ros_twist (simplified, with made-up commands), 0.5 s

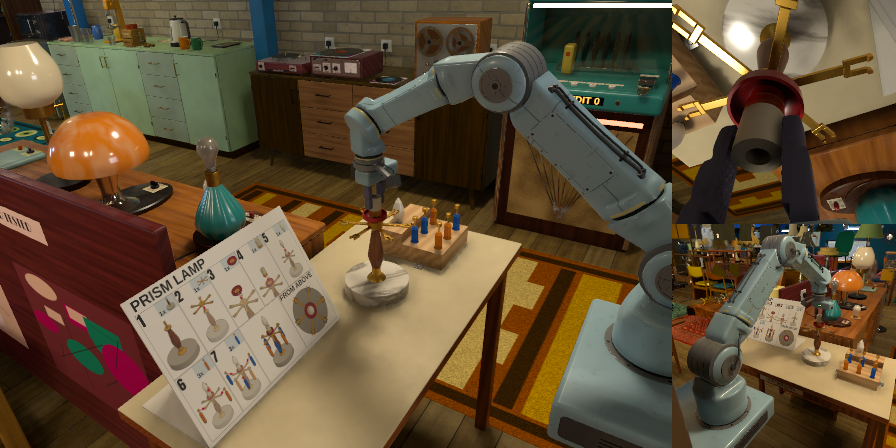R 668 -49 249, 0 0 -100, 20 98 0, 29. Camera 113 850 760, 52 -71 -47, -82 -56 -6

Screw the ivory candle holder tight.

twist: {linear: {x: 0.020, y: -0.018, z: -0.001}, angular: {x: -0.01, y: 0.00, z: -1.91}}
gripper: {position: 0.027}
